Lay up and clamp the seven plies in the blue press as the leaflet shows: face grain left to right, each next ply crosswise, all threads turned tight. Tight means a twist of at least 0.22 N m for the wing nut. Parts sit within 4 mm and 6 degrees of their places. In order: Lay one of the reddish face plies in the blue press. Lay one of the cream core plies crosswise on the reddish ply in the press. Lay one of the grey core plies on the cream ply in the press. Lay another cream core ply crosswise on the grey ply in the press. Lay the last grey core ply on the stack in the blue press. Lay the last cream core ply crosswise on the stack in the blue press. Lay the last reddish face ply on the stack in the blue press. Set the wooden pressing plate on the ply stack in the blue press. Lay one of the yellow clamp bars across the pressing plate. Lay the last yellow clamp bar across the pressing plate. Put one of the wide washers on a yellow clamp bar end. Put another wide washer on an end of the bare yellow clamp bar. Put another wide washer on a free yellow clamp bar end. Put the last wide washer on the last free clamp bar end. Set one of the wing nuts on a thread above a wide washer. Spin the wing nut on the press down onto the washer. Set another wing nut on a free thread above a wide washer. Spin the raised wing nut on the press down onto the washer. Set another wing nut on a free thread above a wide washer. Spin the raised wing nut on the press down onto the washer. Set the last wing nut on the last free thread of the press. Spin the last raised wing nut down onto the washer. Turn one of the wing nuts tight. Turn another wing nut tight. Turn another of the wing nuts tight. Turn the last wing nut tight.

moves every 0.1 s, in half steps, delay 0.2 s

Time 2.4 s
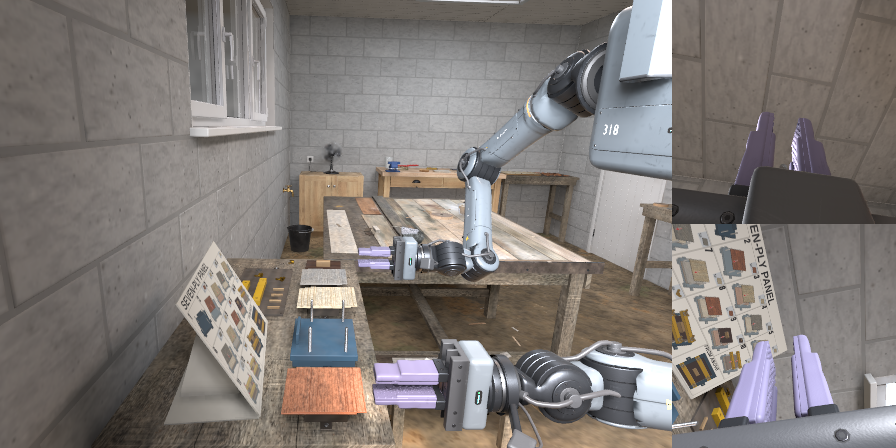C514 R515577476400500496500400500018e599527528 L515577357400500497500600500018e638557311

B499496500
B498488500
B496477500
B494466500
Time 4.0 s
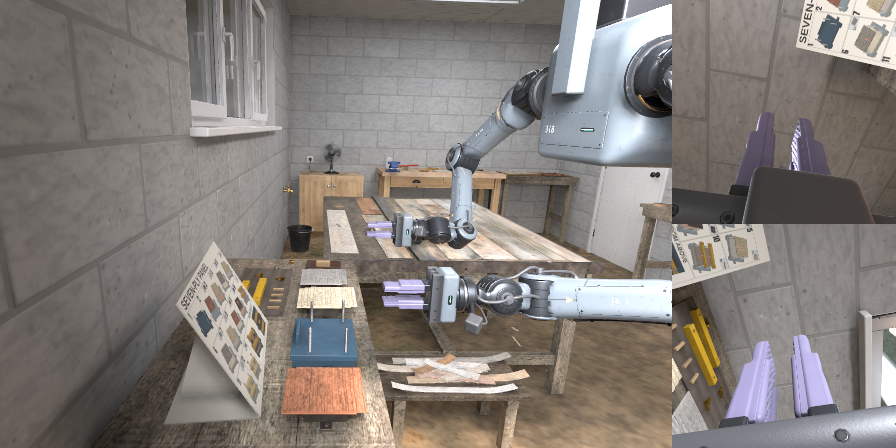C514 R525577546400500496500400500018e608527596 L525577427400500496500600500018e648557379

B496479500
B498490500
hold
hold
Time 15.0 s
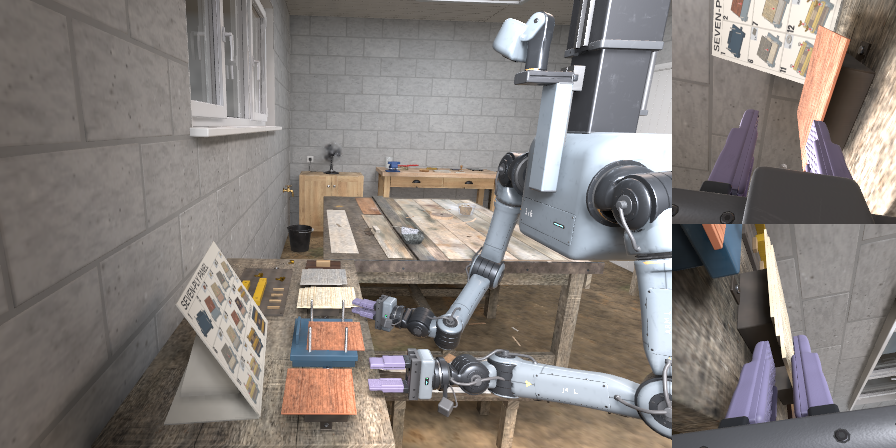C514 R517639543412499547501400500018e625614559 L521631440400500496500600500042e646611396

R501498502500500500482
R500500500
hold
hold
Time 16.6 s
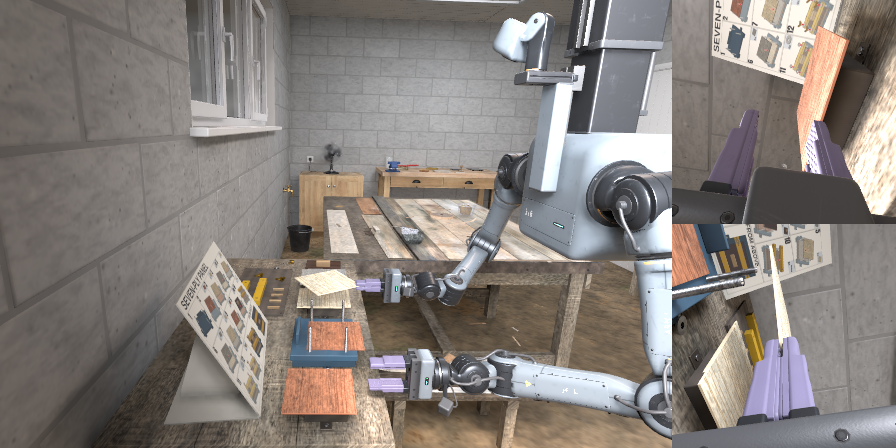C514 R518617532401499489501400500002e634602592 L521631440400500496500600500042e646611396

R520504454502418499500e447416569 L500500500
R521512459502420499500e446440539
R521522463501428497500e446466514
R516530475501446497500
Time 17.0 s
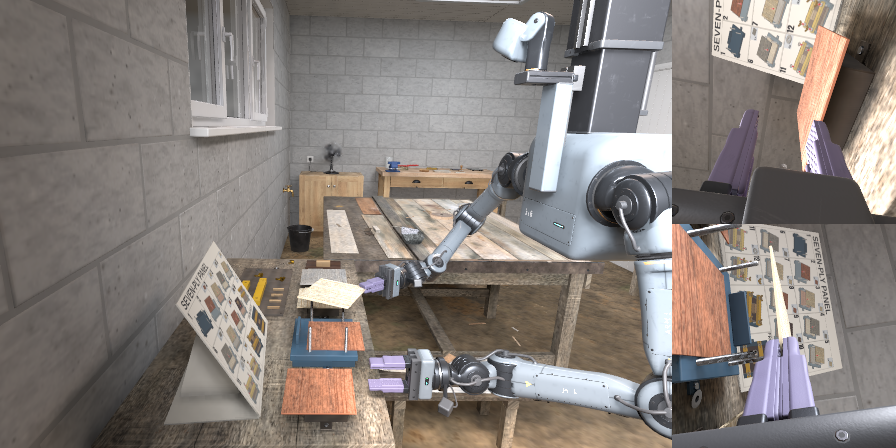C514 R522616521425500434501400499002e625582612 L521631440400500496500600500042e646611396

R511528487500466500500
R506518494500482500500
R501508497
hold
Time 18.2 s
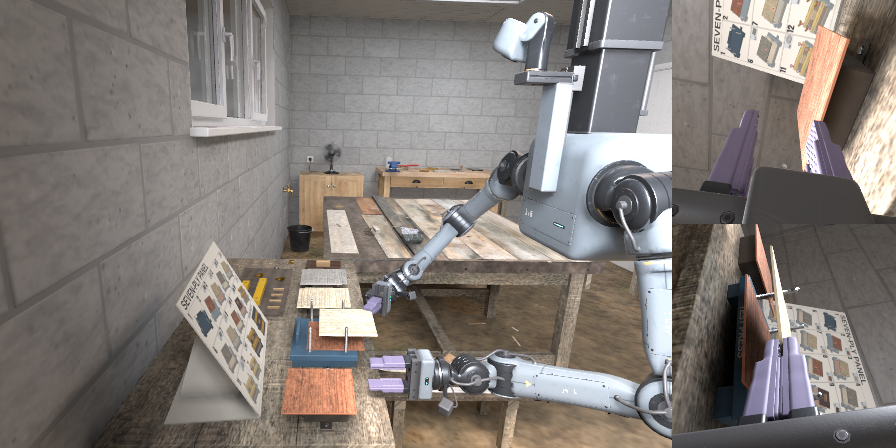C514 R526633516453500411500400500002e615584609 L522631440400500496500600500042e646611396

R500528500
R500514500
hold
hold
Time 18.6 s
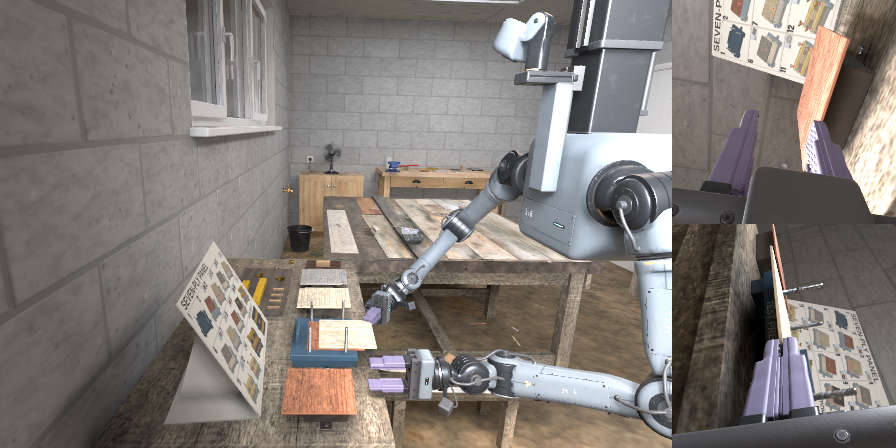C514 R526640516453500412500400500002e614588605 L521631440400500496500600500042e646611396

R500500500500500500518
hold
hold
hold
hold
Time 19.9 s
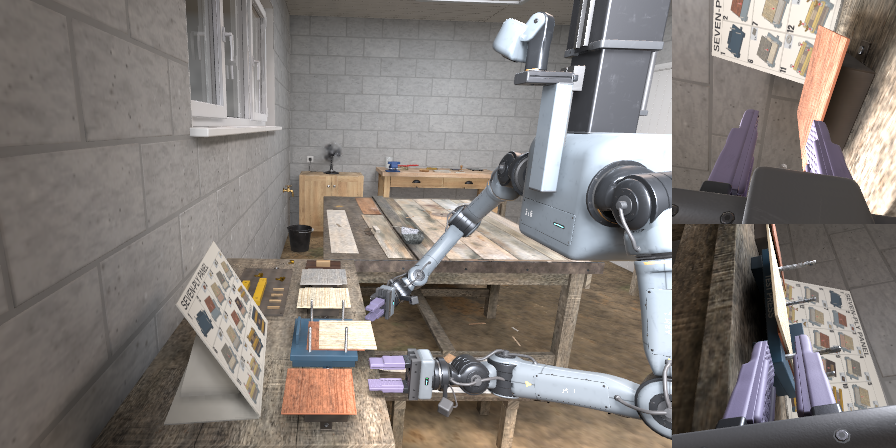C514 R529639532444500417500400500020e620584610 L521631440400500496500600500042e646611396

R480488644498554501500e553486514
R478490645498556501500e545494507
R475494649500558500500e538498502
R473498648500558500500e527508494
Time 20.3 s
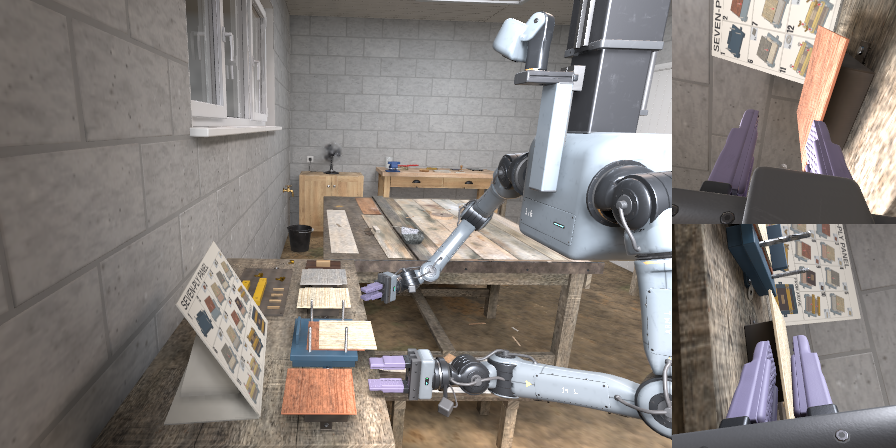C514 R525637563418500443500400500017e632579616 L521631440400500496500600500042e646611396

R470502647501556502500e518518488
R466510629501550502500e506528478
R462520597500538500500e491538471
R457522558498526501500e479536470
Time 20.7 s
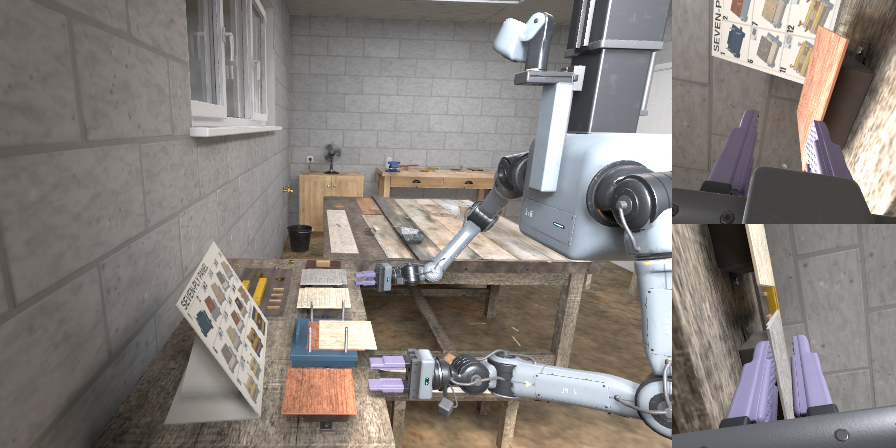C514 R519636595402500481500400499017e639580615 L522631440400500496500600500042e646611396

R453514522e471528477
R462502501e476516486
R483500498e490504494
R497502499
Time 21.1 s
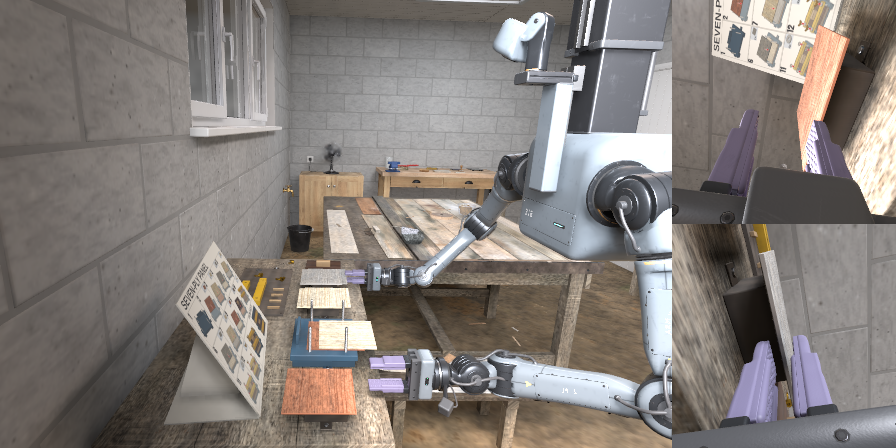C514 R510639606400499496501400500017e635587610 L521631440400500496500600500042e646611396

hold
hold
hold
R500500500500500500483
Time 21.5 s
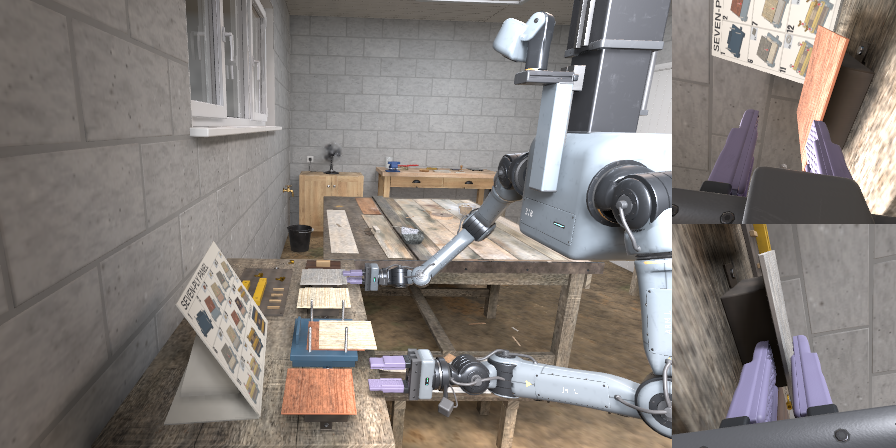C514 R509640606400500496500400500017e633587609 L522631440400500496500600500042e646611396

hold
hold
hold
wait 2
R500496500
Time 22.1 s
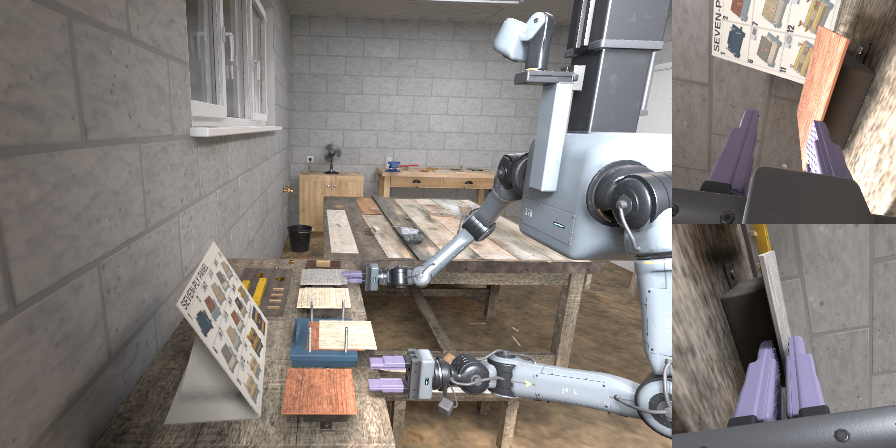C514 R509639605400500496500400500003e633587609 L521631440400500496500600500042e646611396

R502480495
R504460482
R511448450
R516448418
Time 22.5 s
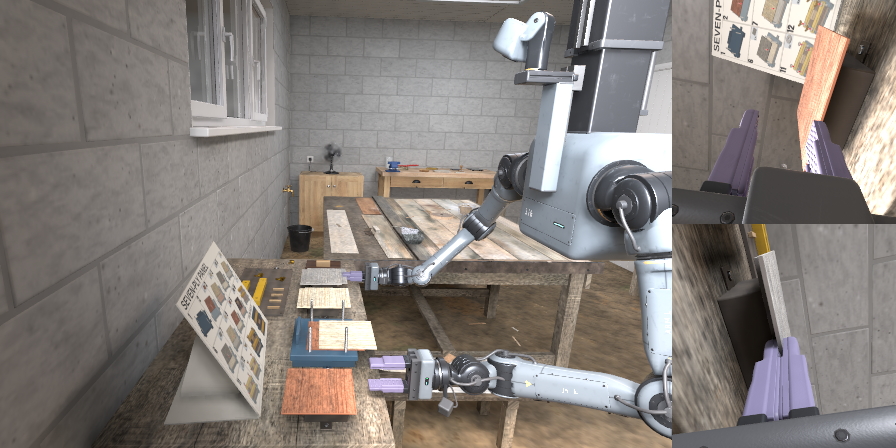C514 R509638605400500496500400500002e634586610 L521631440400500496500600500042e646611396

R520458395500500500500
R522466387
R522472387e507518484
R523478389e503528477
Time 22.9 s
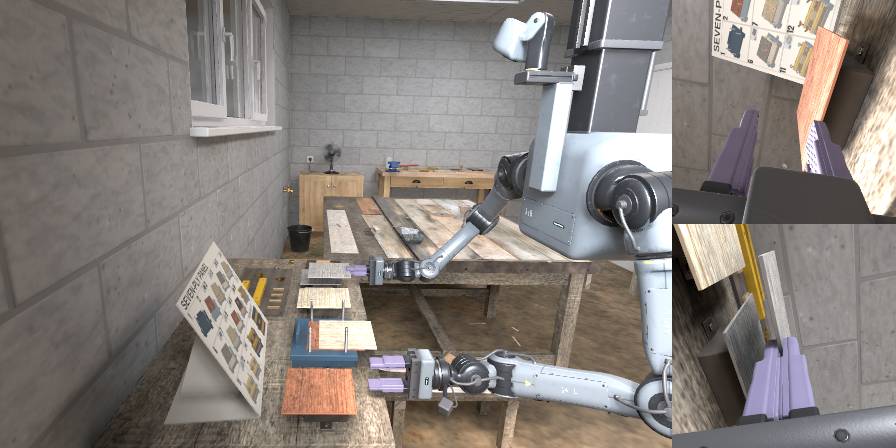C514 R512627589400500496500400500002e638583613 L521631440400500496500600500042e646611396

R522480387e505538468
R524484386
R523486384
R523488384
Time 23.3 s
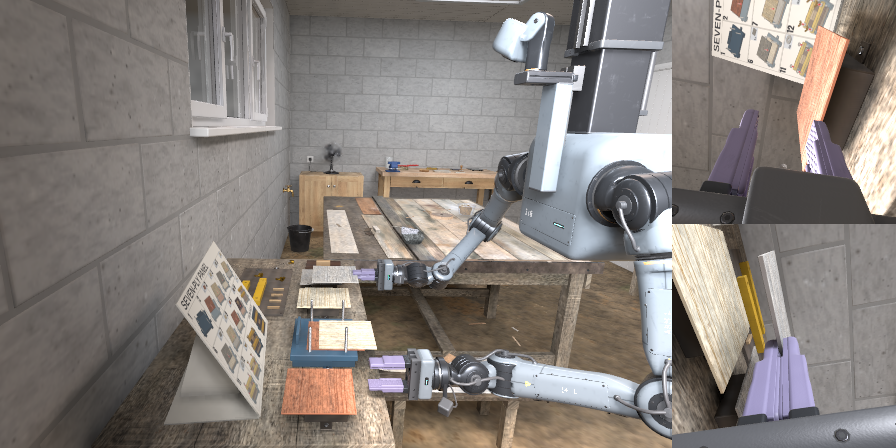C514 R517622564400500497500400500002e639589608 L521631440400500496500600500042e646611396

R523490384500498500500
R523492384e499548428
R524494386e497546421
R524496386e500544413
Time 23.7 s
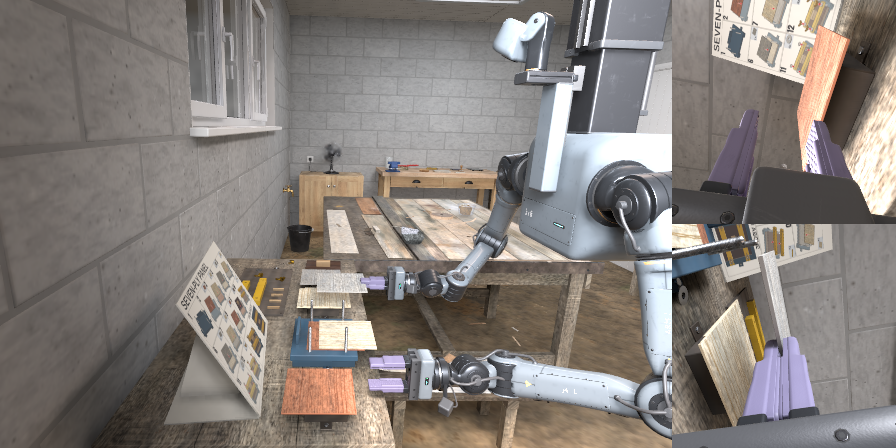C514 R522619539400500496500400500002e641600594 L521631440400500496500600500042e646611396

R524504386e501540408
R522510392e500532410
R518514417e500520429
R511516446
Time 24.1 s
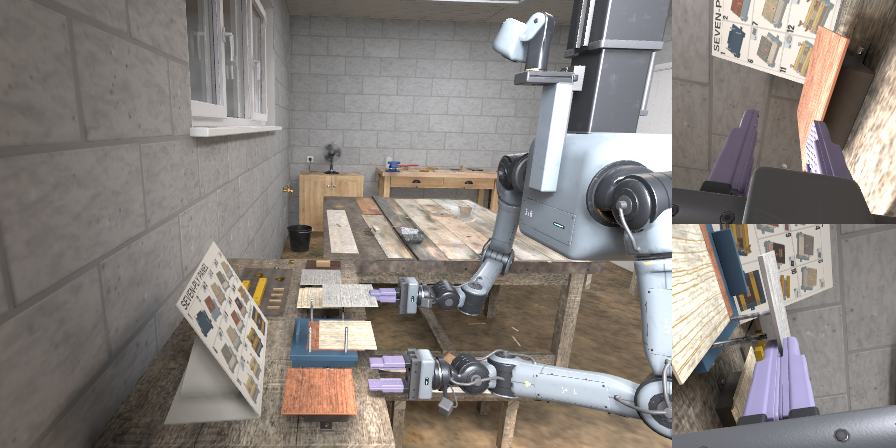C514 R527619514400500496500400500002e641610575 L521631440400500496500600500042e646611396

R504512475
R501506493
R500502500
hold
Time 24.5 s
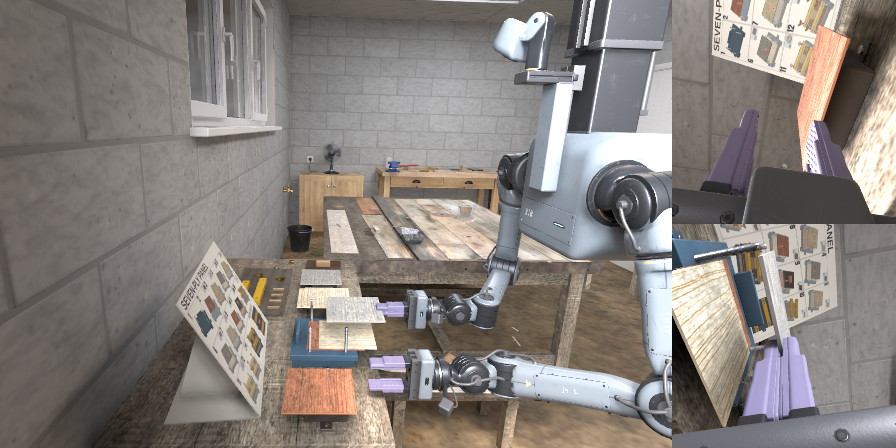C514 R530622500400500496500400500002e641613564 L521631440400500496500600500042e646611396

hold
R500514500
R498532501
R497548499
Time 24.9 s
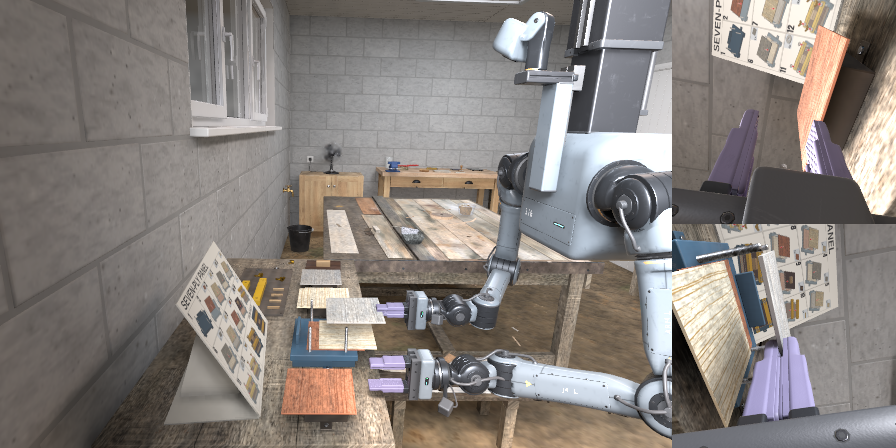C514 R530622500400500496500400500002e641613564 L521631440400500496500600500042e646611396

R500558500
R500554500
R500544500
R493530499
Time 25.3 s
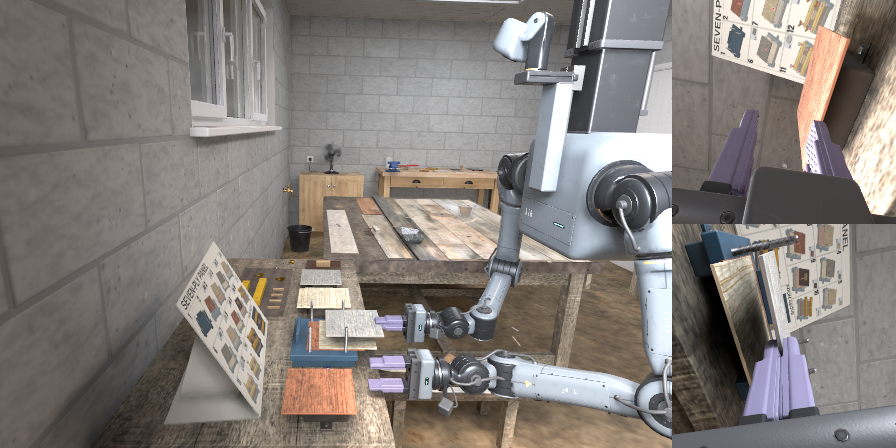C514 R530633500400500496500400500002e642614561 L521631440400500496500600500042e646611396

R484520500e482502492
R472508499e476502493
R465502499e476504490
R464500497e476504490
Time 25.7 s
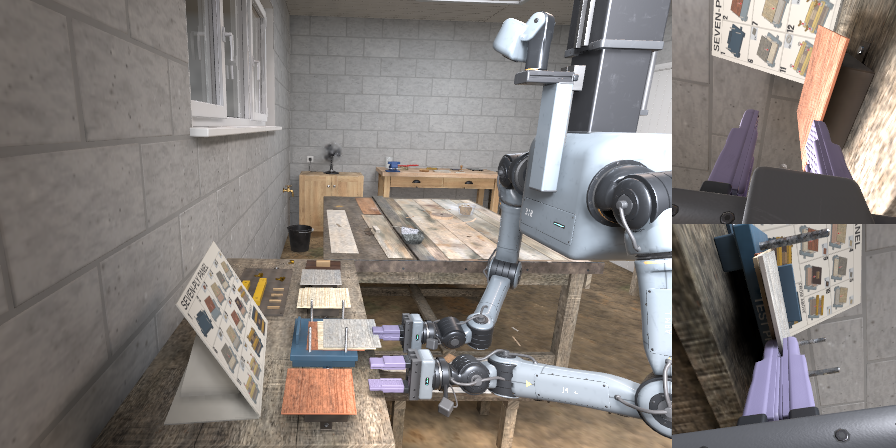C514 R528639500400500496500400500002e640614559 L522631440400500496500600500042e646611396

R465500499e476502490
R465500499e476500490
R470500499e479500491
R481500499e485500494
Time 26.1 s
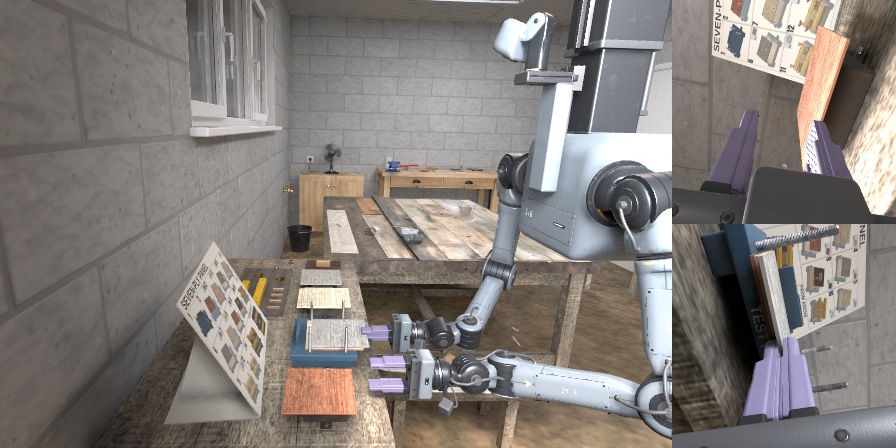C514 R520639500400500496500400500002e635615557 L522631440400500496500600500042e646611396

hold
hold
R498498501
R498498501500500500518
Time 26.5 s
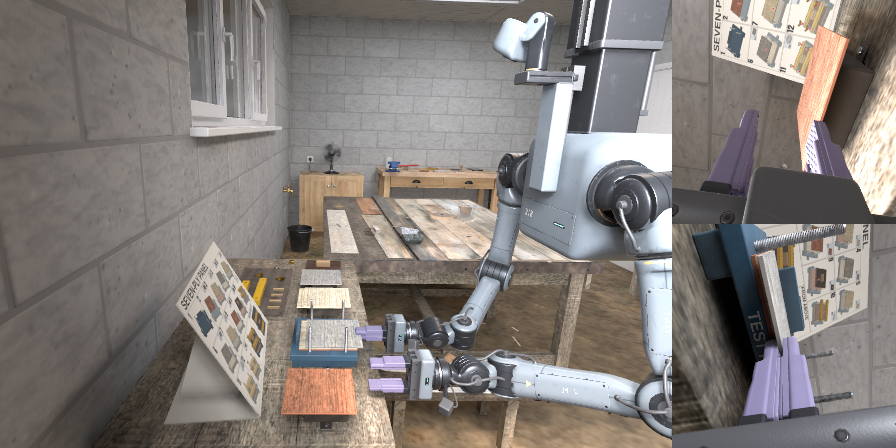C514 R517640500400500496500400500002e632615556 L522631440400500496500600500042e646611396

hold
hold
hold
hold
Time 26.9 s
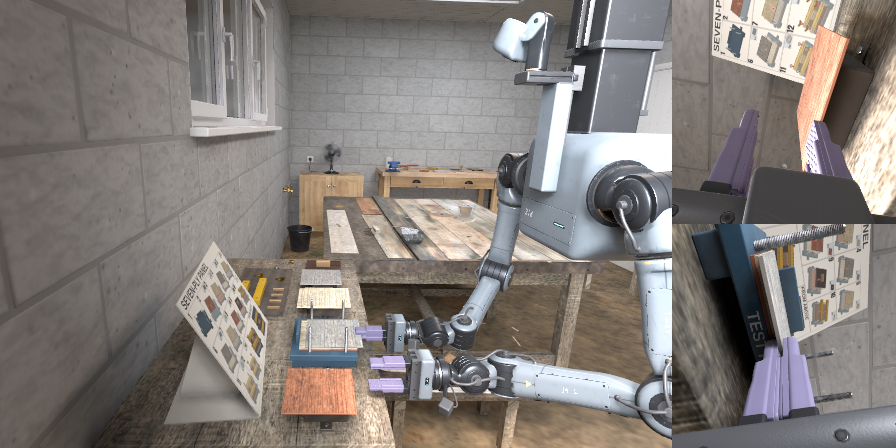C514 R517639500400500496500400500002e632615556 L522631440400500496500600500042e646611396

hold
R502502499
R519502501
R541500504500502500514
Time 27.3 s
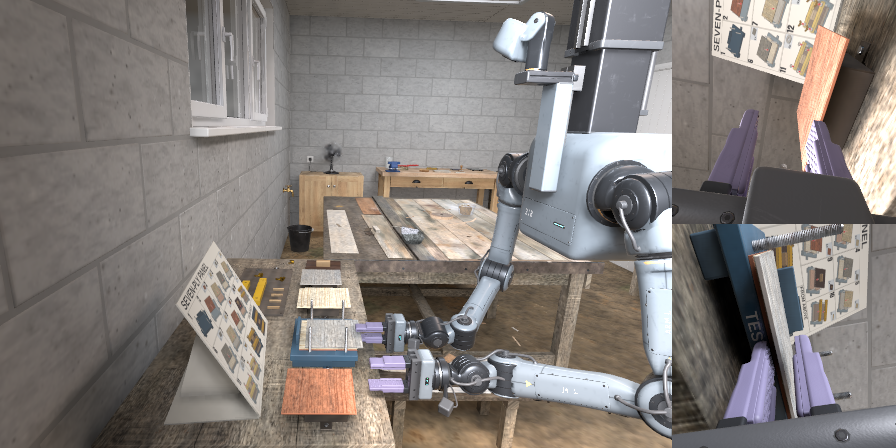C514 R517639500400500496500400500020e632615556 L522631440400500496500600500042e646611396

R566500520500506500500
R572500540500512500500
R546496578500528500500e541498504
R508492610501544502500e519500485
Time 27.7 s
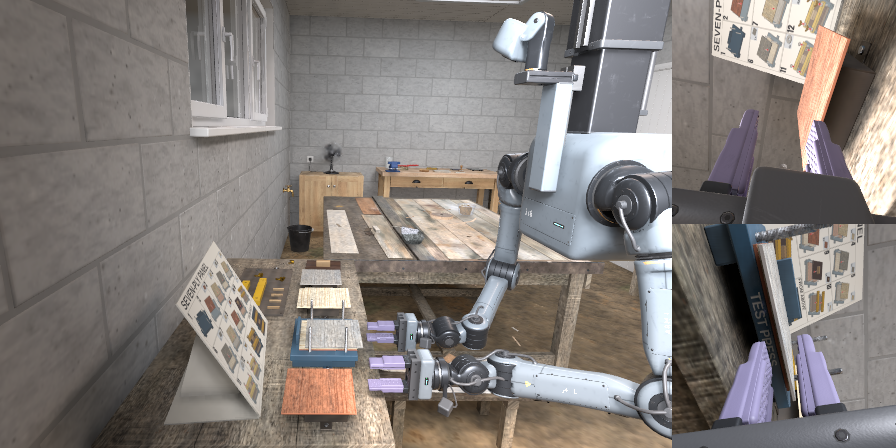C514 R527639503400500499500400500031e638614558 L521631440400500496500600500042e646611396

R471492624501550502500e493504467
R447494623500550500500e469506460
R435494605500540500500
R434494583500528500500
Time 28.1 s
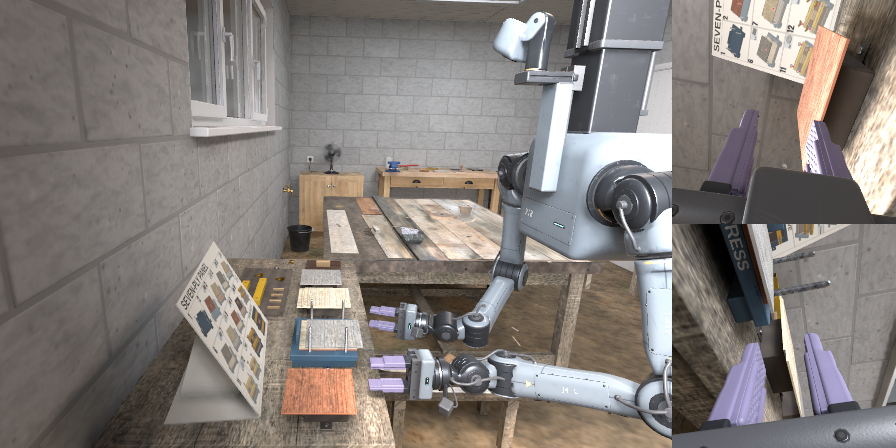C514 R527638526405500530500400500034e643614556 L522631440400500496500600500042e646611396

R442498555500516500500
R455500530
R477500513
hold
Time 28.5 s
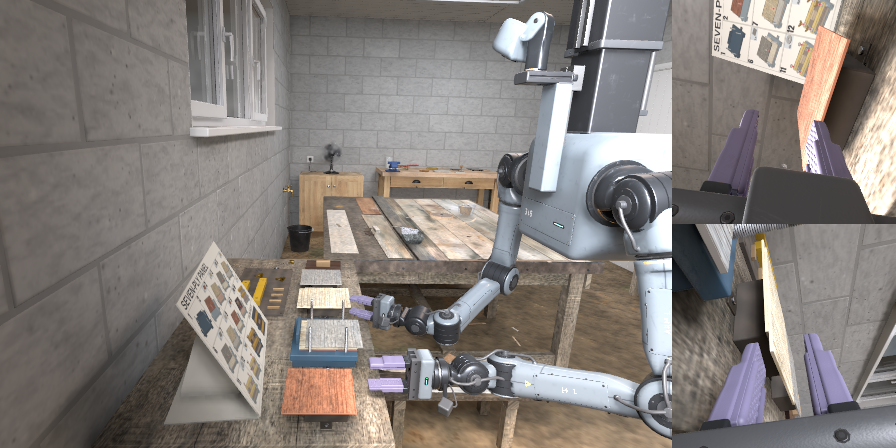C514 R514637542411500546500400499034e633615550 L521631440400500496500600500042e646611396

hold
R500500500
hold
hold
R500500500500500500466
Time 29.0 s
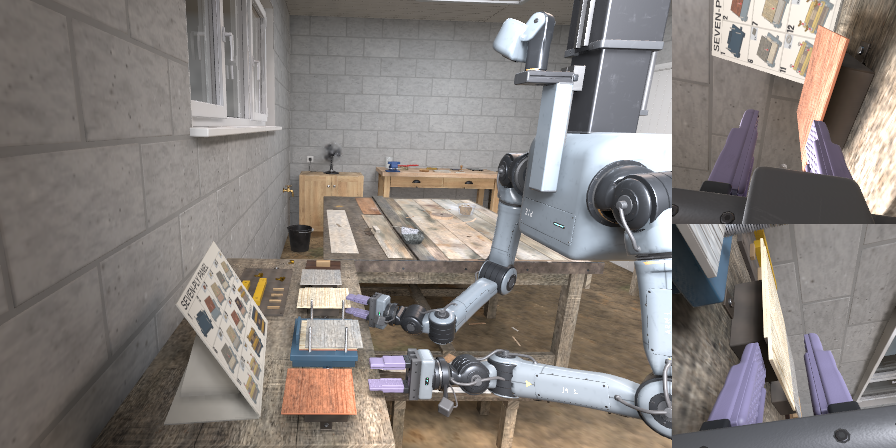C514 R512637543411500546500400500034e631615550 L522631440400500496500600500042e646611396

hold
hold
hold
hold
hold
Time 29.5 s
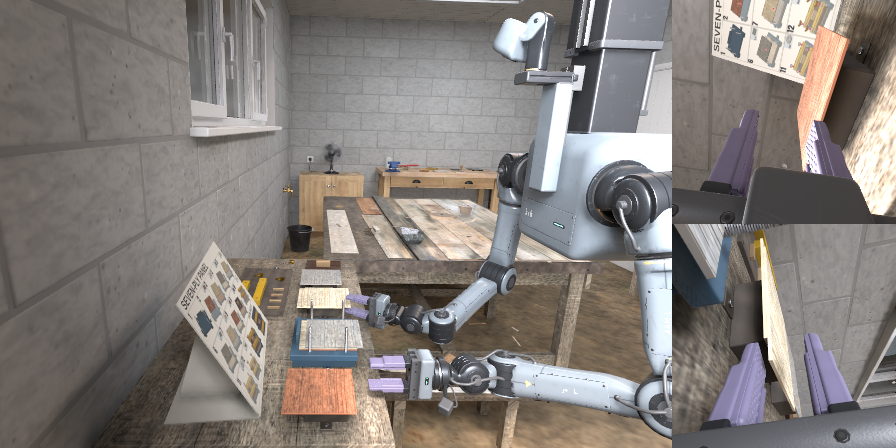C514 R512637543411500546500400500033e631615550 L521631440400500496500600500042e646611396

hold
hold
R500488500
R500466500500498500500
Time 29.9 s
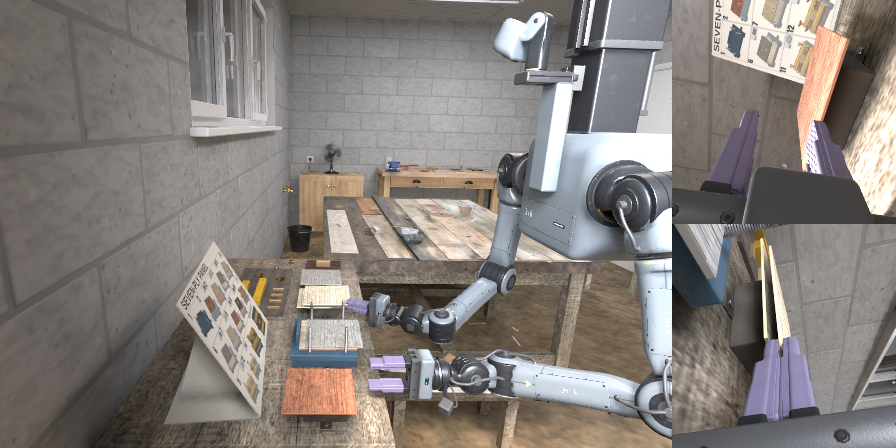C514 R512637543411500546500400500002e631615550 L521631440400500496500600500042e646611396

R501444493498484501500e513496552
R503428477500462500500e526486604
R510432465501442502500e531468643
R515452457501428502500e522446662
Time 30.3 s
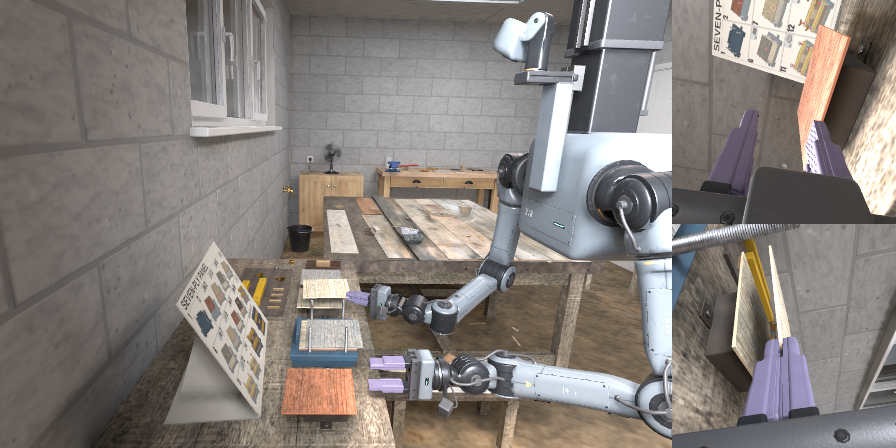C514 R512628541408500538500400501002e633615556 L521631440400500496500600500042e646611396

R517474452501422502500e504428663
R518488451500420500500e485416646
R522496449500420500500e471412621
R526502451500422500500e459416594
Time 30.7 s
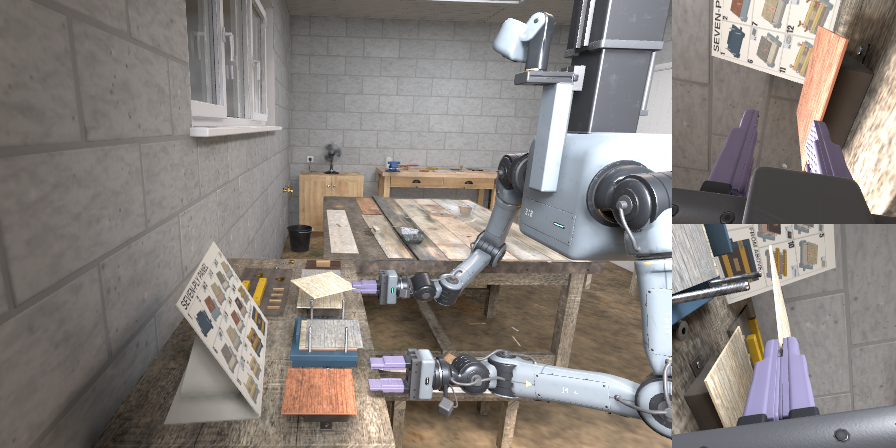C514 R515619532401500487500400500002e637604588 L522631440400500496500600500042e646611396

R528510455500422500500
R529512457500420500500
R529514466499430498500
R521512477499446498500
